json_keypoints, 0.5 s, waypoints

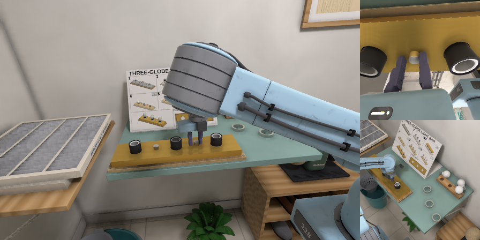R 386 -373 56, 0 1 -100, -99 -17 0, 26. Camera 477 218 432, -4 -90 -43, -100 7 -6
{"arm": {"points": [385.9, -373.9, 175.9, 408.8, -369.2, 55.9, 363.1, -376.9, 55.8]}}

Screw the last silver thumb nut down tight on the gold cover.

{"arm": {"points": [387.9, -380.5, 175.1, 404.8, -364.1, 55.1, 371.1, -396.0, 55.0]}}
